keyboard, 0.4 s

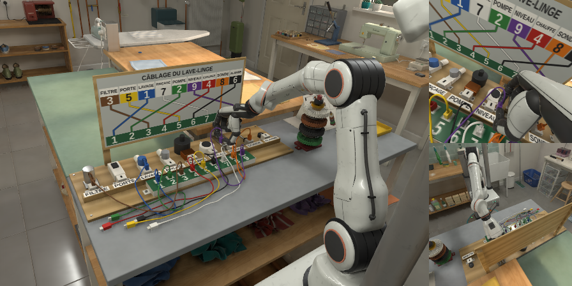R 67 642 1095, -22 97 -8, -53 -5 84, 3, tips 22 47 154, 27 78 157, 9 64 89, -14 61 79, -32 60 72. Base. Camera 727, 3 51 86, 100 -6 0

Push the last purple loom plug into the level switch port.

> f1 x3 thumb -2 -9 5 index -2 7 6 ring -1 1 -1
